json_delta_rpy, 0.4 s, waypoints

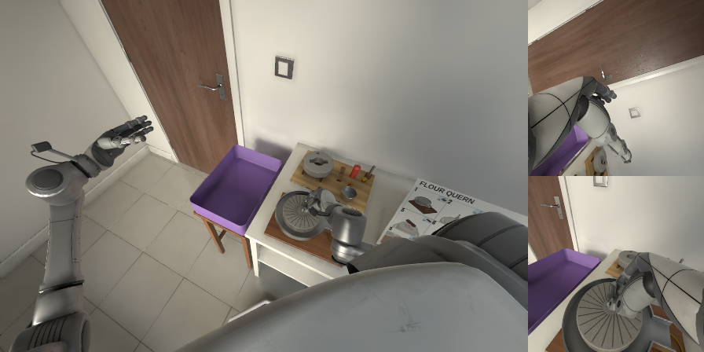R 406 -326 154, 39 31 -86, 72 -69 8, 9, tips 16 32 134, 18 66 135, 7 49 67, -11 47 60. L 676 96 445, 0 -98 17, -96 5 29, 104, tips 9 10 133, 25 -112 135, 7 -113 135, -11 -113 131. Camera 123 -31 815, 56 -25 -79, -41 -91 0

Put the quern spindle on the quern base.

{"right": {"position": {"x": 0.5, "y": 0.9, "z": -4.9}, "rotation": {"roll": 0.5, "pitch": -0.1, "yaw": 1.0}, "grip": 0.00, "thumb": {"thumb_x": 5.0, "thumb_y": 35.7, "thumb_z": -15.0}, "index": {"index_x": 5.4, "index_y": -33.3, "index_z": -16.2}, "middle": {"middle_x": 0.0, "middle_y": -0.3, "middle_z": 0.6}, "ring": {"ring_x": 0.0, "ring_y": 0.1, "ring_z": 0.0}}, "left": {"position": {"x": -0.3, "y": -0.4, "z": 0.1}}}
